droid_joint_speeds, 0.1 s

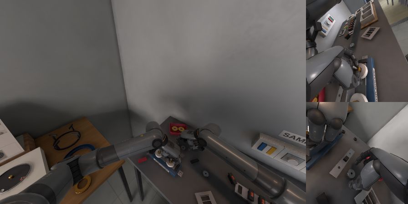R joints 33 49 -45 106 61 -55 -7, 570 -110 36, 1 -1 -100, 56 83 0, 33, tips 16 13 123, 27 80 125, 6 43 75, -13 40 67. L joints 35 35 -49 114 68 -70 -28, 447 -31 50, 0 0 -100, 7 100 0, 4, tips 17 -31 108, 25 -58 109, 6 -44 65, -13 -42 58. Torso joints 695. Base. Camera 138 16 621, 83 15 -54, 18 -98 0

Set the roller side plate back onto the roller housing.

[0.00, 0.00, 0.00, -0.01, 0.01, 0.00, -0.01, 0.65, 0.000, 0.000, 0.000, 0.000, 0.000, 0.000, 0.000, 0.000, 0.000, 0.000, 0.000, 0.000, -0.01, -0.01, -0.02, -0.03, -0.01, 0.02, -0.02, 1.00, 0.000, 0.000, 0.000, 0.000, 0.000, 0.000, 0.000, 0.000, 0.000, 0.000, 0.000, 0.000, 0.000, 0.000, 0.000, 0.00]
